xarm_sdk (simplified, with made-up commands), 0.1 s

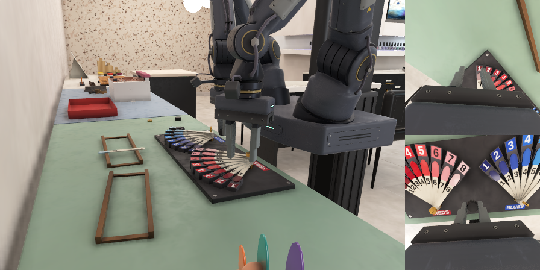R 311 15 90, 0 0 -100, 0 -100 0, 24. L 398 288 115, 0 -1 -100, 66 -75 0, 38. Base. Camera 701 833 330, -35 -90 -27, -93 36 1
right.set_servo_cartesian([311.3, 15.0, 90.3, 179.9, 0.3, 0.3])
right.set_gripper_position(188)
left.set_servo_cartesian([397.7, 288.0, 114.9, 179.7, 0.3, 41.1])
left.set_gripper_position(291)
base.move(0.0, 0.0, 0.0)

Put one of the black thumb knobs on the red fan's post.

right.set_servo_cartesian([301.1, 67.3, 90.8, 180.2, 0.3, 0.4])
right.set_gripper_position(0)
left.set_servo_cartesian([404.0, 328.2, 114.9, 180.0, -0.1, 47.8])
base.move(0.0, -0.1, 0.0)
